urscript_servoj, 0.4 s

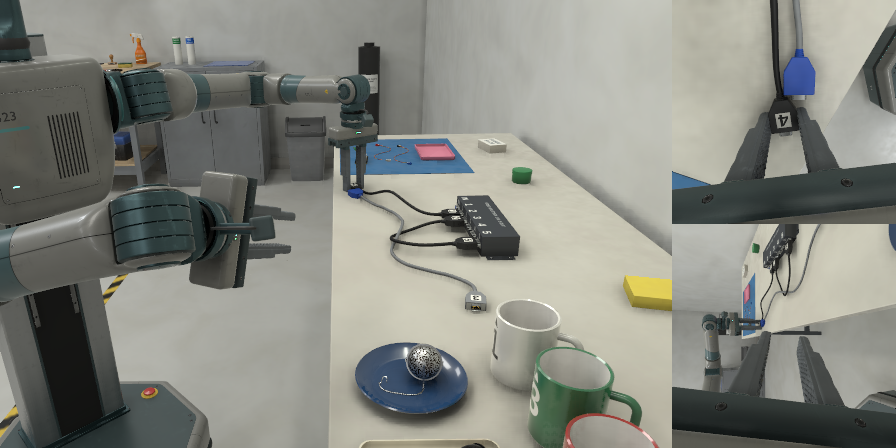R joints 75 5 -44 47 -67 90 19, 708 108 186, -33 87 -38, 14 -35 -93, 34. L joints 105 113 -101 107 -95 94 -18, 271 713 12, 0 0 -100, -21 -98 0, 33. Torso joints 627. Camera 1267 -337 484, -66 65 -37, 71 71 -2
servoj([1.3066, 0.0822, -0.7730, 0.8150, -1.1681, 1.5724, 0.3359]) # right
rq_move(187) # right
servoj([1.8341, 1.9771, -1.7648, 1.8733, -1.6561, 1.6447, -0.3101]) # left
rq_move(189) # left
set_torso([0.627])

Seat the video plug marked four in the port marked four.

servoj([1.2905, 0.0857, -0.7767, 0.8600, -1.1744, 1.5446, 0.3652]) # right
servoj([1.8318, 1.9686, -1.7207, 1.8880, -1.6387, 1.6872, -0.2816]) # left
rq_move(210) # left
